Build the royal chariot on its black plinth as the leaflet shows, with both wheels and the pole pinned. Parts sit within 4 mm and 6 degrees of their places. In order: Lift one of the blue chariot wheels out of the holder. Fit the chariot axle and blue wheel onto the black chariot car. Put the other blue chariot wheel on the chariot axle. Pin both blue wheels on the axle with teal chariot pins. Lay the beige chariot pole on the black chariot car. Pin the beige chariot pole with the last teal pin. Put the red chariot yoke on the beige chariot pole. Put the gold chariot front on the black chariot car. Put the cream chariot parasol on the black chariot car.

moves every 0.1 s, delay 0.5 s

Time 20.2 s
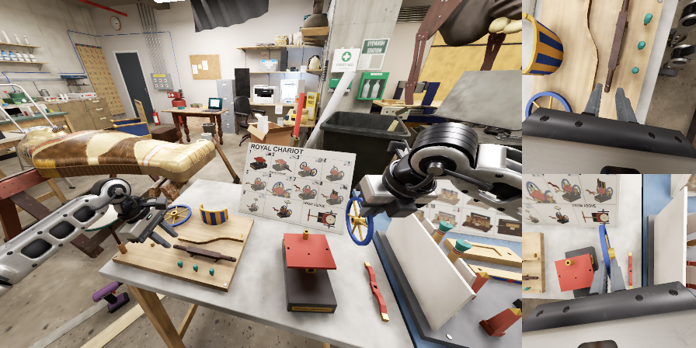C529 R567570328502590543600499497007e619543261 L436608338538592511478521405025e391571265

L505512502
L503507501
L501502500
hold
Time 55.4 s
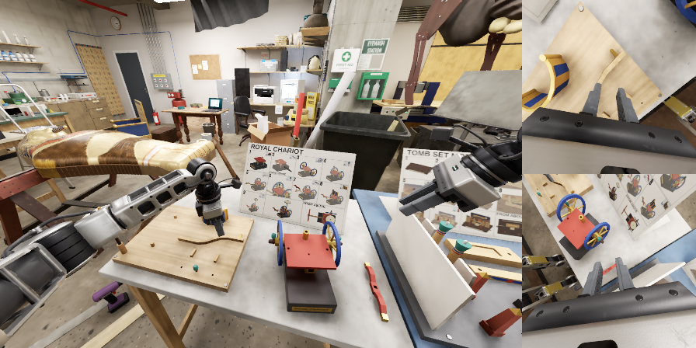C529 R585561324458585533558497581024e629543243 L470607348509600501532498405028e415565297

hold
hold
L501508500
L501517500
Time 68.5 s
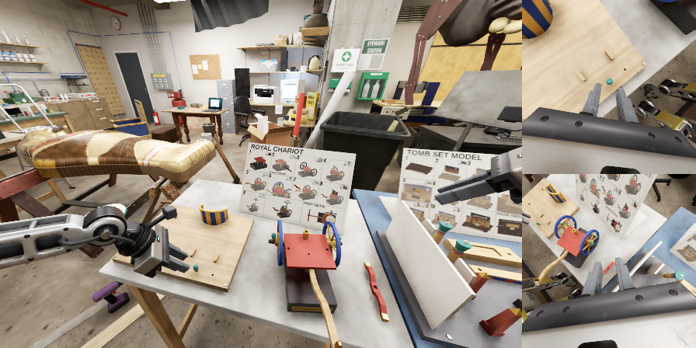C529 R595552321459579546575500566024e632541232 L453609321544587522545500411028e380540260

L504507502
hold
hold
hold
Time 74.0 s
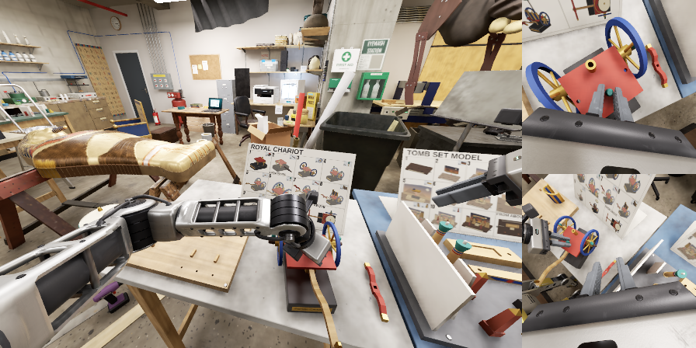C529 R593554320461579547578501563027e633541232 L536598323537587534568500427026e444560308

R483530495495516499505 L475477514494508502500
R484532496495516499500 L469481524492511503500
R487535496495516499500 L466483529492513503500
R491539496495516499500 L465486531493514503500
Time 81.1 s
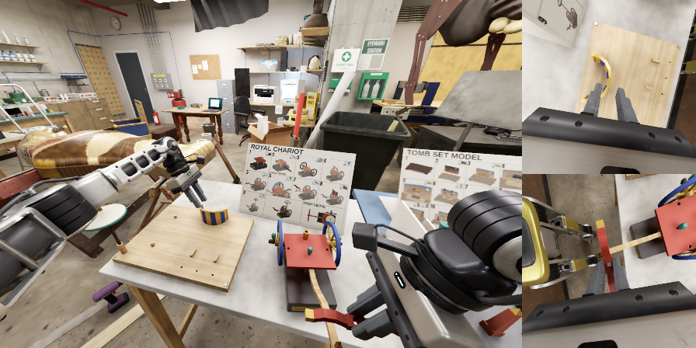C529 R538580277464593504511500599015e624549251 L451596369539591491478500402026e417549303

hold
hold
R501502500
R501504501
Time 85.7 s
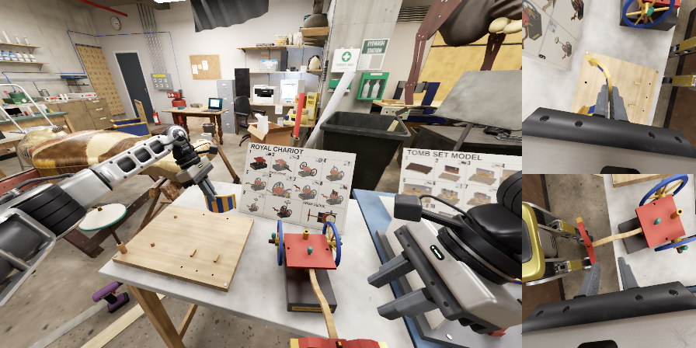C529 R551572286458590511520497598032e630544241 L468583360543590490481499402005e414548301

R542481533502518505500 L542479475501500496500
R542482532502517505500 L543484474502500496500
R540484530503516505500 L544487474503500497500
R531488524502513504500 L545488474503501497500
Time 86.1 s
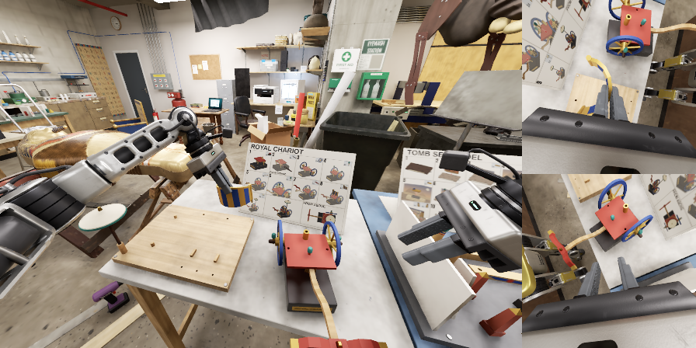C529 R569563301455586526545497589032e633541232 L483569350548587490483498402005e414546302

R521492516501509502500e500496502 L545490474503501497500
R510496508501504501500 L544497473502499498500
R503498502501501500500 L542505473501497501500
L537518474500495505500
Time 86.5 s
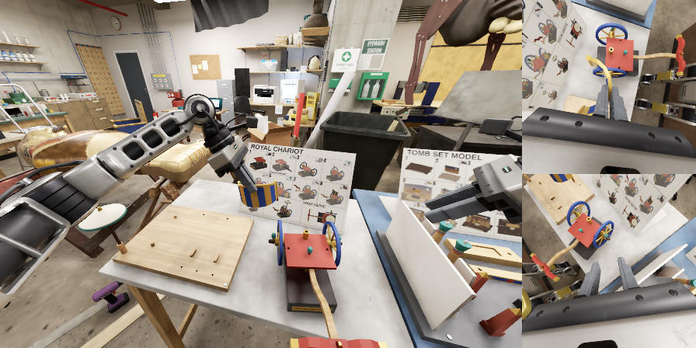C529 R587555315457581540567499574032e633540231 L502561338553585492483501401005e419544305

L530530475499494508500
L523538478498493510500
L518539482497493509500
L510533489498495506500
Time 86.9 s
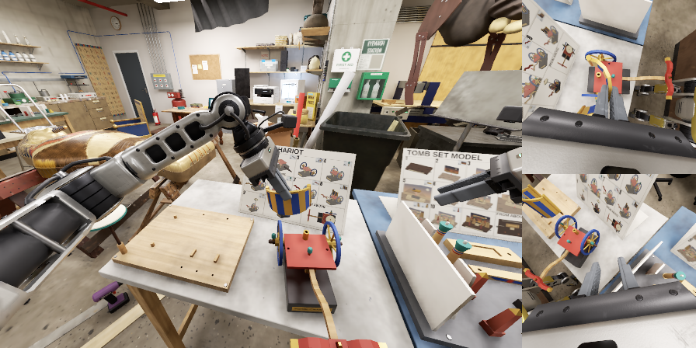C529 R595552321459579546575501566032e633539232 L522558327555584495484505401005e428544309

L504524496
L501513499500499501500
hold
hold
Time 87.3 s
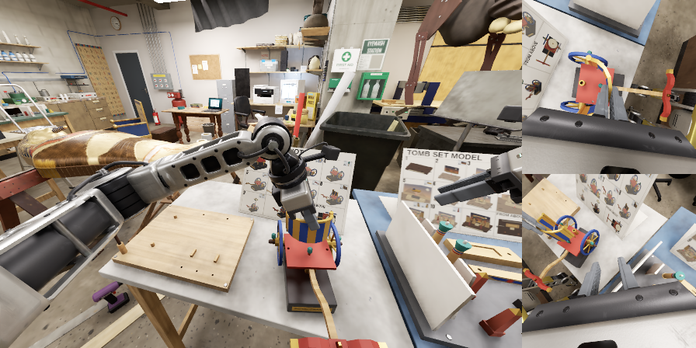C529 R595552321459579546575500566032e633539232 L534572317544590498493502400005e441545311

hold
hold
hold
L500501500
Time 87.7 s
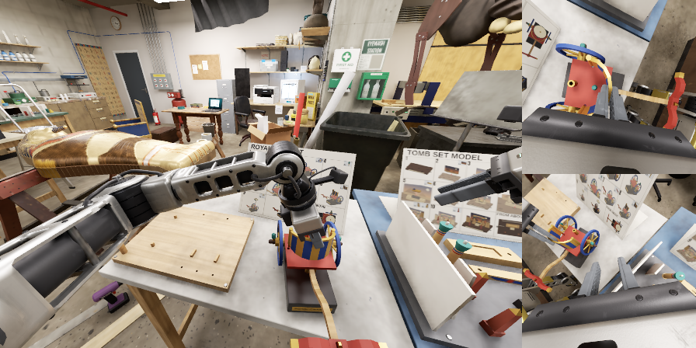C529 R595552321459579546575500566032e633539232 L536581315540591499496500400005e444549311

L499503500
L499504500
L499504500
L500505500
L500505500
L500505500
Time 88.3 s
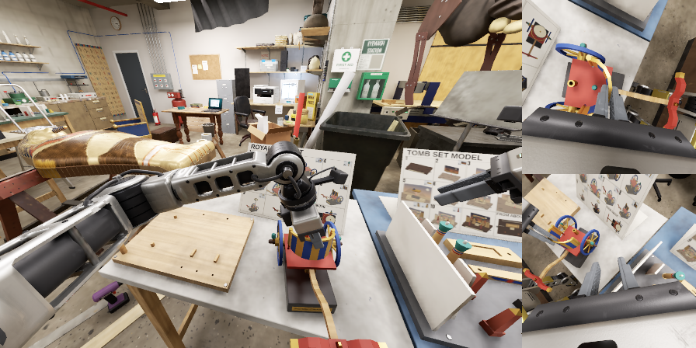C529 R595552321459579546575500566032e633539232 L536581315540592499496500400005e444549311

L500504500
L500504500
L500505500
L500504500
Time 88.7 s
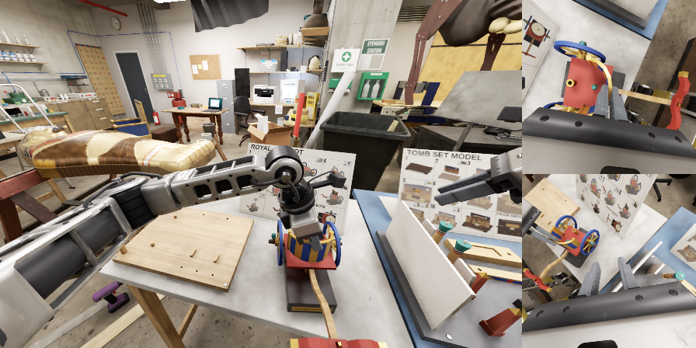C529 R595552321459579546575500566032e633539232 L536583315540592499496500400005e444550311

hold
hold
L500500500500501500521
hold
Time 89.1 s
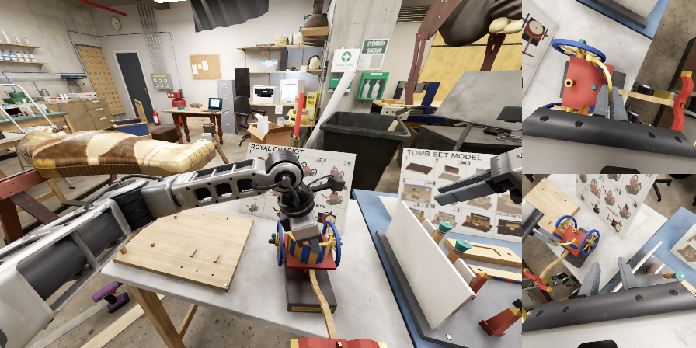C529 R595552321459579546575500566032e633539232 L536585315540592499496500400005e444551311

hold
hold
L499499500
L496492500
L493484501
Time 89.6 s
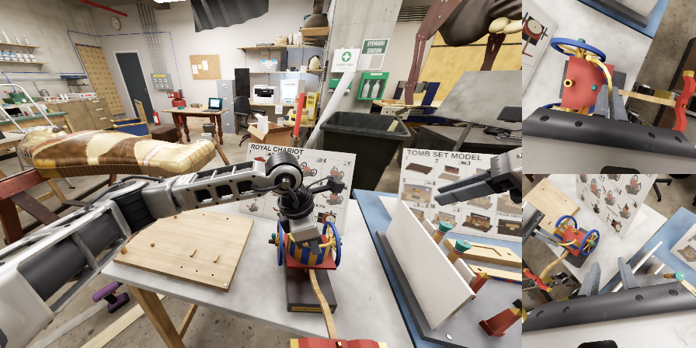C529 R595552321459579546575500566032e633539232 L536586315540591498496500400026e443551310

L488476501500499500500
L483472500500498500506
L473476500500493500500
L462483500500488500507
L455488499500484499500
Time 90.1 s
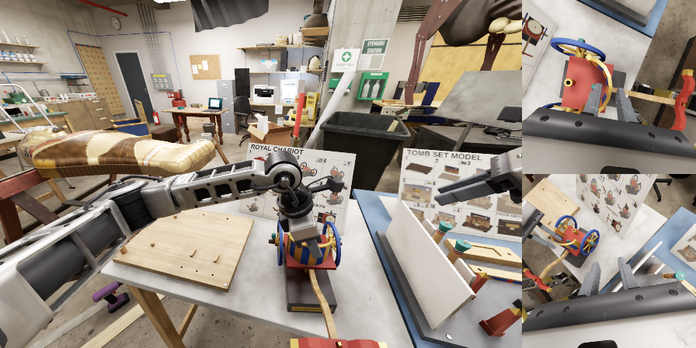C529 R595552321459579546575500566032e633539232 L535584315540592498495500400026e443551311

L452490499501482499507
L451492500501482500500
L451493502500482500507
L450493504500481500500
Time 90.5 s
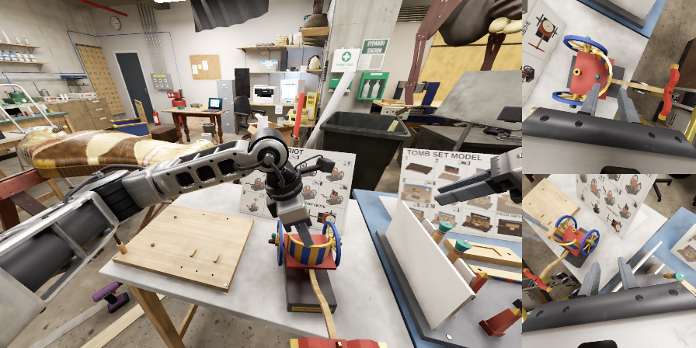C529 R595552321459579546575500566032e633539232 L527574315540591501501500400032e436546310

L448492505500481500507
L448493507500482500500
L448493509500482500506
L448494511500482500500
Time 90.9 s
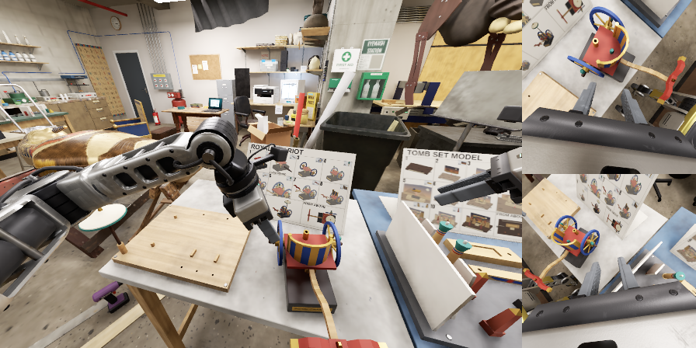C529 R595552321459579546575500566032e633539232 L504569315540591514529502404053e412543301

L447494513501482500506
L447495513501481500500
L448495513500481500507
L449497513500482500500
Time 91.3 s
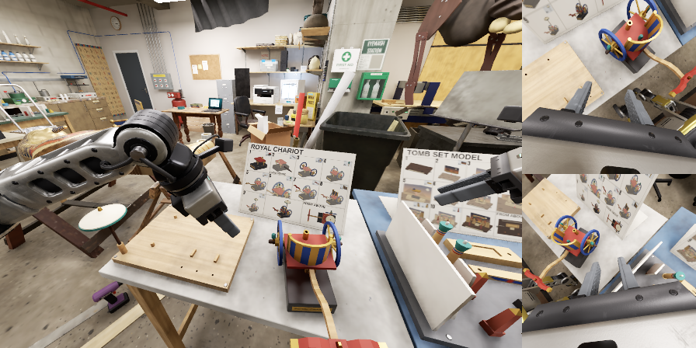C529 R595552321459579546575500566032e633539232 L484566317536590524552502415060e398541291

L449500513501482500507
L449502511501481500500
L449504510501481500507
L450507510501482500500
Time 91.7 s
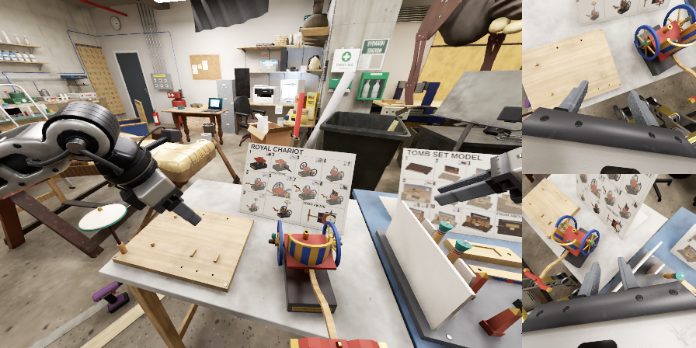C529 R595552321459579546575500566032e633539232 L461563322528590534574502433072e385537273

L451510510501482499507e495497475
L451513509500481499500e497498478
L452514508501481500510
L453516507501482500500
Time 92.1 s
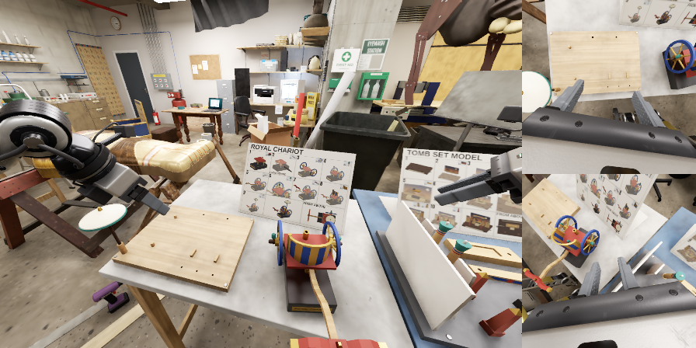C529 R595552321459579546575500566032e633539232 L439563327518589541590502456086e378533256

L456517507501483500500
L465515505500486500500
L476510503500490500500
L488505501500495500500
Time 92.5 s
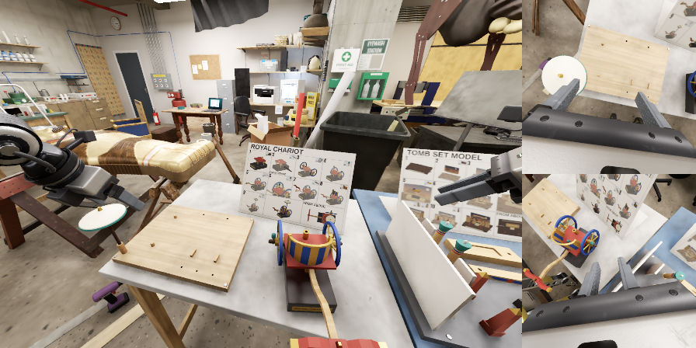C529 R595552321459579546575500566032e633539232 L417567331508589545599500483100e377531245

hold
hold
hold
L501507504
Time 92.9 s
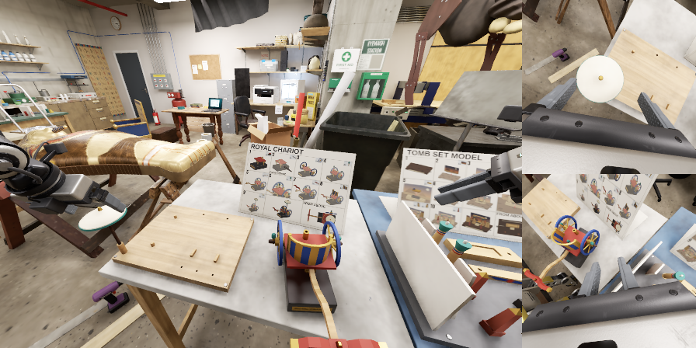C529 R595552321459579546575500566032e633539232 L398574333496589546600500508110e376528240

L501515508
L500518509
L499516508
L499514507
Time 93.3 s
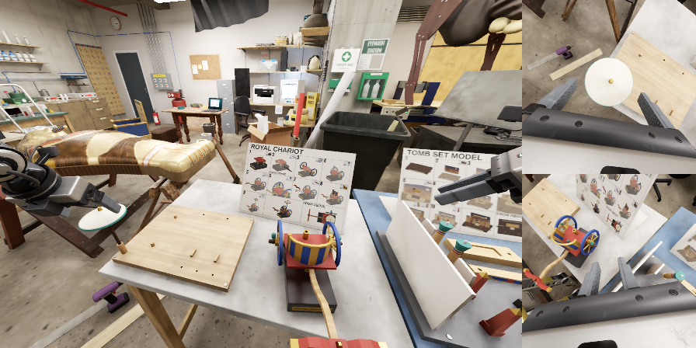C529 R595552321459579546575500566032e633539232 L395575334494589546599500512110e376528239

L499512506
L500507504
hold
hold
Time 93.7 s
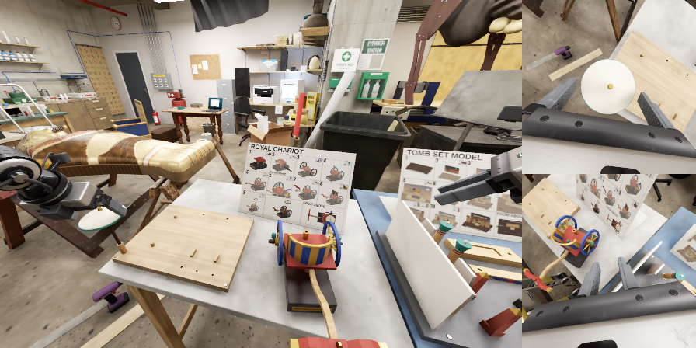C529 R595552321459579546575500566032e633539232 L395581337494589546599500512110e376529242

L500500500500500500460
L499500500500500500460
L500500500500500500460
L500500500500500500490
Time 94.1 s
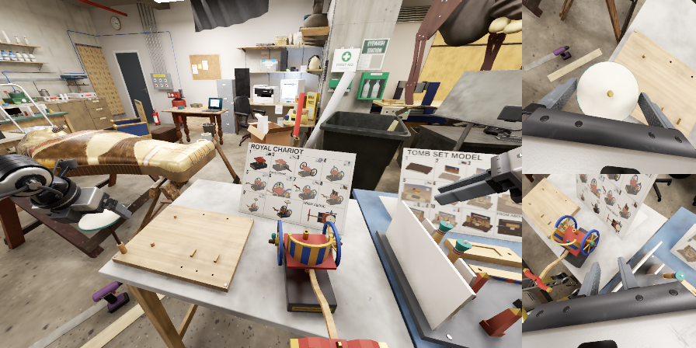C529 R595552321459579546575500566032e633539232 L395585339494589546599500512110e377530245

L500500500500500500490
L500500500500500500490
hold
hold
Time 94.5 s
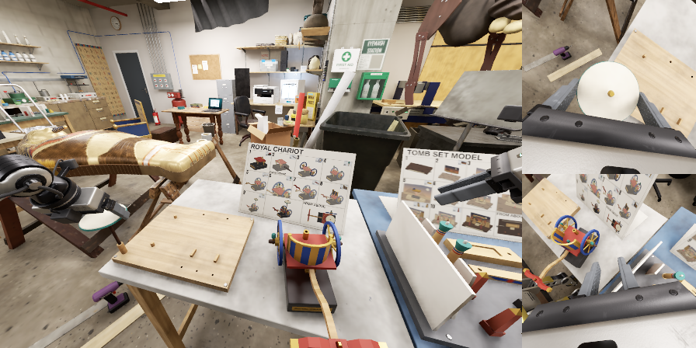C529 R595552321459579546575500566032e633539232 L395585339494589546599500512101e377530245

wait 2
L500491500
L500482500
L500475500
L501472500
L505471500500501501500
L513472501501502500500
L528475501502504500500
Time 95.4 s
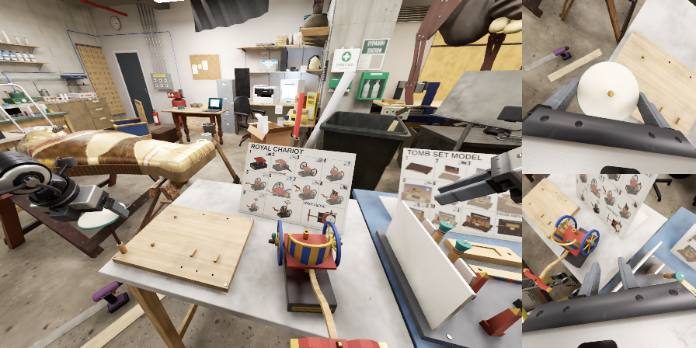C529 R595552321459579546575500566032e633539232 L395583339494589546599500512100e377530245

L542478501503506500500
L549479502503507500500
L550479502502508500500
L550480501502508500500
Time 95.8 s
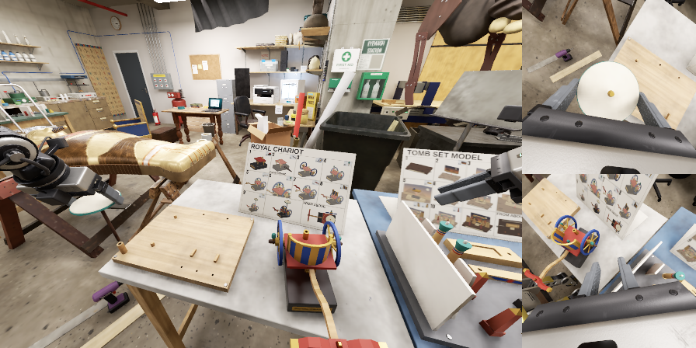C529 R595552321459579546575500566032e633539232 L397570339494588547599501511100e377530245

L551481501502508499500
Re501500500 L552483500502509499500e514504536
L552484500502510500500
L553486499501510500500
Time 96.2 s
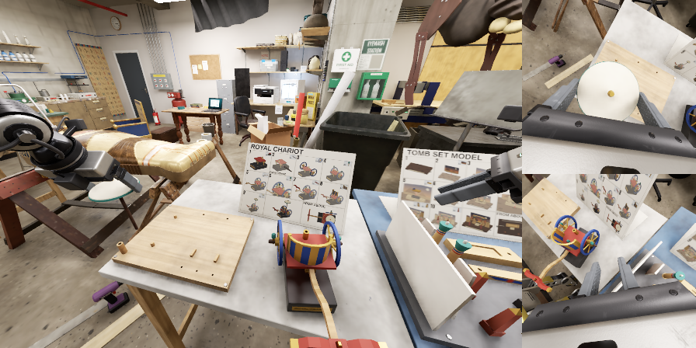C529 R595552321459579546575500566032e633539232 L415560340499586550600500502100e377532252

L554488499501511500500
L554490498501512500500
L553491497500512500500
L553491497500512500500
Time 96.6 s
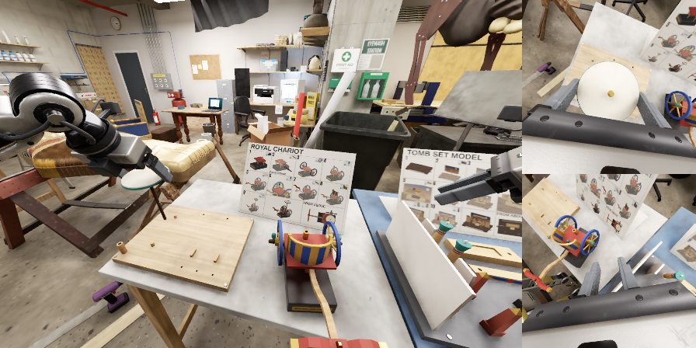C529 R595552321459579546575500566032e633539232 L437552340506585553599500489100e382535267

L554492497500512500500
L555493497500513500500e536492528
L554495497499513500500
L554497497499513500500
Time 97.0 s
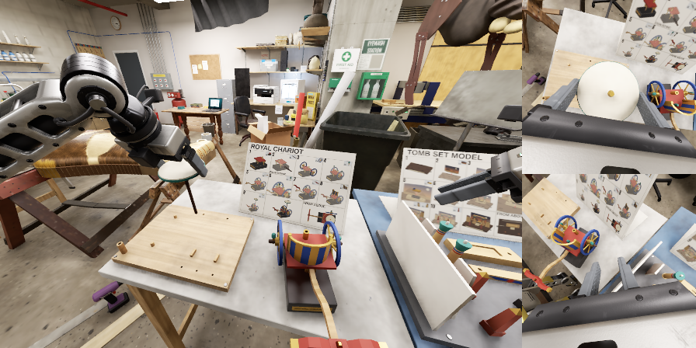C529 R595552321459579546575500566032e633539232 L461547339514584552596501472100e392535285

L554500497499513500500
L554503497499512500500
L554506497499512501500
L553509497498513501500
